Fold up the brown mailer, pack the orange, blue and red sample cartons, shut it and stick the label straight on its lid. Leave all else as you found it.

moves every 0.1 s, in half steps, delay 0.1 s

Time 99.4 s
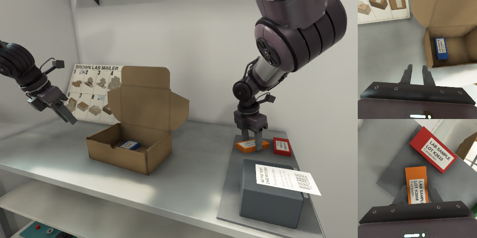C519 R567583410524597510539500408051e543494327 L415555399529587541582500442026e332489324

hold
R499498496500500500494
R497494497
R490468494
R484436492e512496489
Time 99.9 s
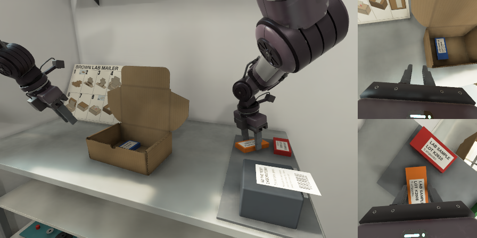C519 R566580410524597510539500408050e544494325 L415555399529587540582500442026e332489324

R479414489e510496491
R479408489
R487442491
R495480495
hold
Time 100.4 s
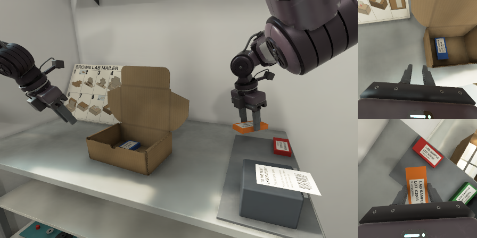C519 R562563408524597510539500408050e545495323 L415555399529587541582500442026e332489324

hold
R476468479
R454442462502496500500
R454456454506494499500e441554469
R463484449506494499500e415568455
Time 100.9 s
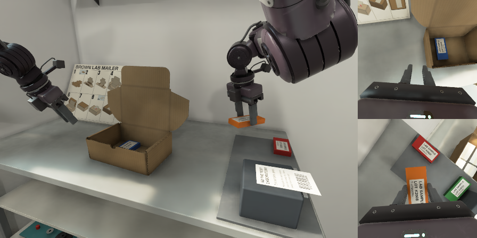C519 R555555402524596514542503409050e538501318 L415555399529587541582500442026e332489324

R468500446503494497500e426554448
R461500442505490495500e443540434
R448500430507488496500e457530408
R437498427509486496500e483512387
R429498435511484495500e521490384
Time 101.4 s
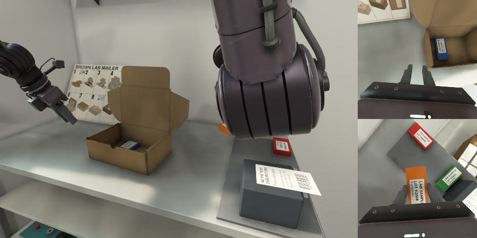C519 R542555385525594522551506414050e524512295 L415555399529587541582500442026e332489324

R418500450512482497500e565466404
R409502464514482497500e600440439
R402502476514480497500e613428481
R400504485512480499500
R402504493510480498500
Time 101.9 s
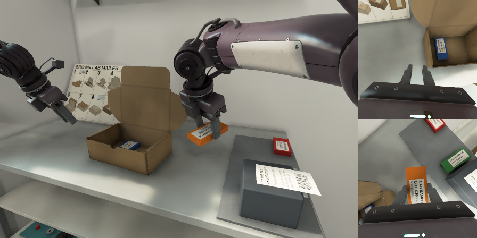C519 R516555376524590537566513426050e548497282 L415555399529587541582500442026e332489324

R400504504507478496500
R404504519503478495500
R410504536497476495500
R413502550492476494500
R415502556490478494500
